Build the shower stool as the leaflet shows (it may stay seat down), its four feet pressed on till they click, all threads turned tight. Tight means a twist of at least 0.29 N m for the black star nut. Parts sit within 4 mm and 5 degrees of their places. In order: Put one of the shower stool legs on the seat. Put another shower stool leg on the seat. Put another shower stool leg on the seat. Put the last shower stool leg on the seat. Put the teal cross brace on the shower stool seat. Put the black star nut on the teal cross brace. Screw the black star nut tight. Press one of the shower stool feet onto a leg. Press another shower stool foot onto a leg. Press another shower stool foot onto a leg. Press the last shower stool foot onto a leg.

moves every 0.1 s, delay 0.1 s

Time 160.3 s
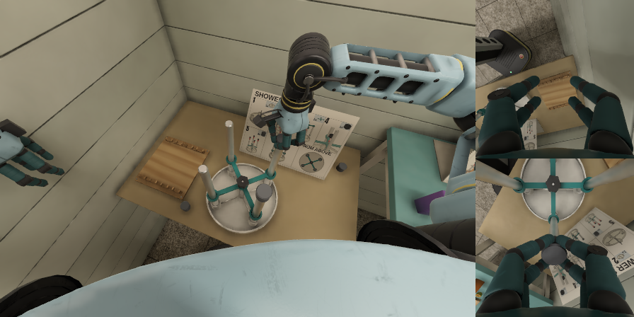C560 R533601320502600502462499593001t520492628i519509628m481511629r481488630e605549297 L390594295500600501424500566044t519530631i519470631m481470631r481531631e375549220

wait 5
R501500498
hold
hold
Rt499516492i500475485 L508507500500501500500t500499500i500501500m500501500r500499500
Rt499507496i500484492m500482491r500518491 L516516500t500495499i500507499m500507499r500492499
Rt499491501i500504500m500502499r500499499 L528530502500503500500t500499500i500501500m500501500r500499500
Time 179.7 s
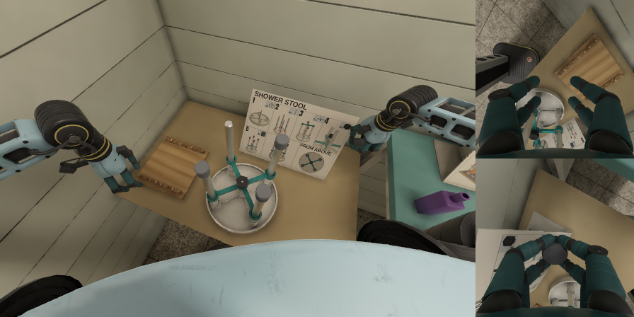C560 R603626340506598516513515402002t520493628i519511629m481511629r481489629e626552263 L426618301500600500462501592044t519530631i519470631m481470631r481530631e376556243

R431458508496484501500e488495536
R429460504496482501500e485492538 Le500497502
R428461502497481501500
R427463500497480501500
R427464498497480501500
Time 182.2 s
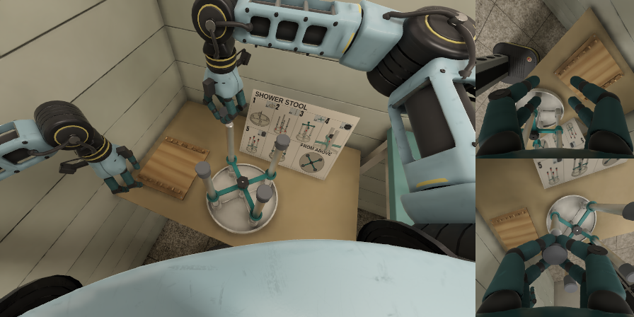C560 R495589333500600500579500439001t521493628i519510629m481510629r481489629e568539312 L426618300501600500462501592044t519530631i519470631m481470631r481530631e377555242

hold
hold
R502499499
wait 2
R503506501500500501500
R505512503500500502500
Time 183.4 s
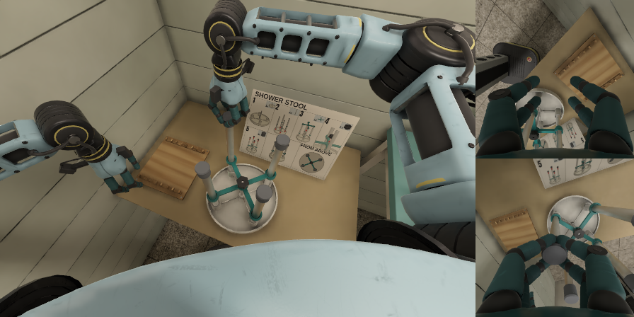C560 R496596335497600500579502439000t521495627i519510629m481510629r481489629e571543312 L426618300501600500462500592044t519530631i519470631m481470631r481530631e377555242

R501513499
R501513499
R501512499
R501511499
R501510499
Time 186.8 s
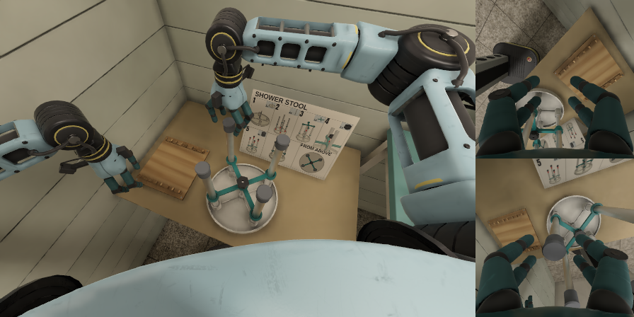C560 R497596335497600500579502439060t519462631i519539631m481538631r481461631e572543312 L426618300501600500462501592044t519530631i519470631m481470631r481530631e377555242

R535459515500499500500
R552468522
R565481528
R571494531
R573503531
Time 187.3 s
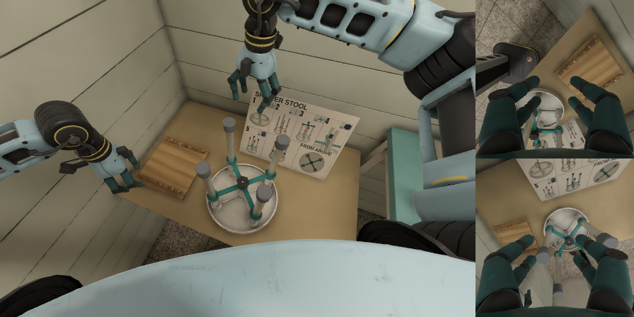C560 R518584345497600500580503440060t519462631i519538631m481538631r481461631e586540308 L426618300501600500462500592044t519530631i519470631m481470631r481530631e377555242

R572509530500501500500
R567511526
R559512522500501499500
R547510517e516504490
R534508512e510501493
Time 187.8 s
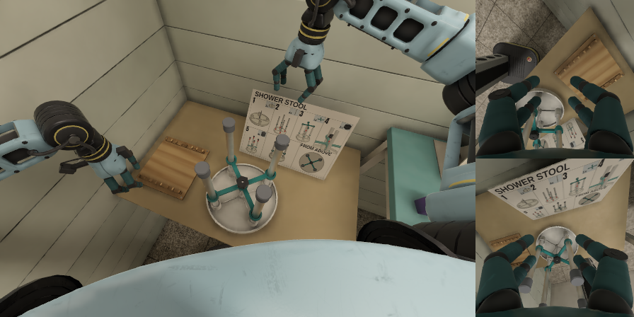C560 R545588356496600499579503439060t519462631i519538631m481538631r481461631e599544301 L426618300500600500462500592044t519530631i519470631m481470631r481530631e376555242

R521505507
R511502503
R504500500
hold
hold
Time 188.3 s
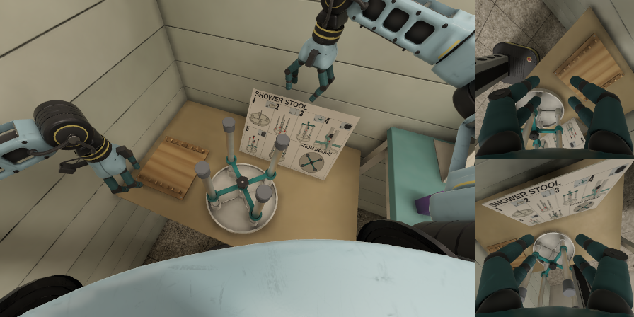C560 R551589358497600500579502439060t519462631i519538631m481538631r481461631e601544299 L426618300500600500462500592044t519530631i519470631m481470631r481530631e377555242

hold
hold
hold
R499499499
hold
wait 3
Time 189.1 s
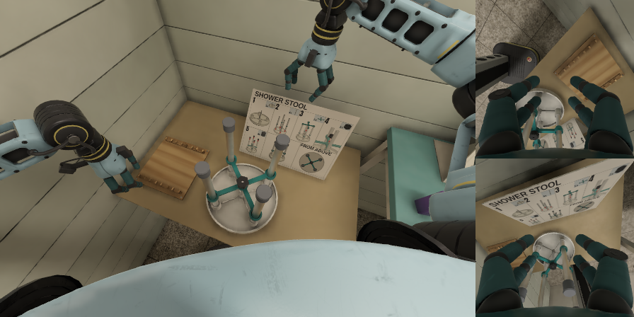C560 R551589358497600500579502439060t519462631i519538631m481538631r481461631e601543300 L426618300500600500462500592044t519530631i519470631m481470631r481530631e377555242

hold
hold
hold
hold
hold
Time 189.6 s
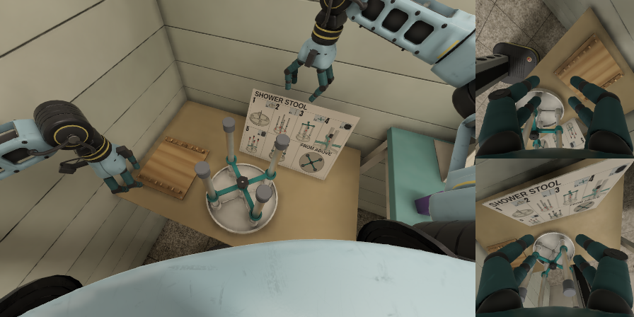C560 R551589358497600500579502439060t519462631i519538631m481538631r481461631e601543300 L426618300500600500462500592044t519530631i519470631m481470631r481530631e377555242

hold
hold
hold
hold
hold
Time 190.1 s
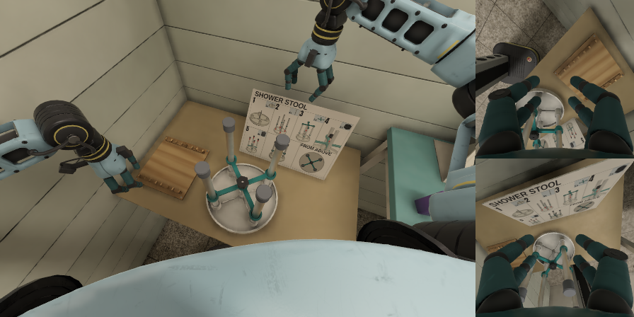C560 R551589358497600500579502439060t519462631i519538631m481538631r481461631e601543300 L426618300500600500462500592044t519530631i519470631m481470631r481530631e377555242

done
